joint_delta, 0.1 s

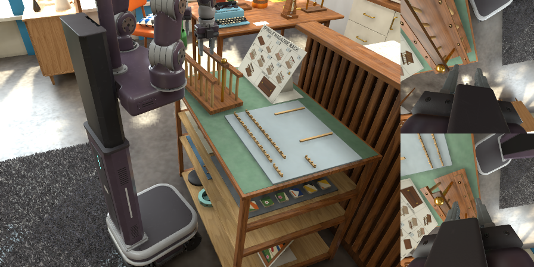R joints -33 11 30 97 0 43 139, 379 1 314, 0 0 -100, -96 28 0, 40. L joints 12 8 30 101 1 39 -143, 417 256 314, 2 0 -100, -77 64 -1, 40. Torso joints 846. Base. Camera -419 -1084 908, 45 64 -62, 82 -58 -1

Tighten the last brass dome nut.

R488487503515504499508500 L509484504518497499494500 B500500500
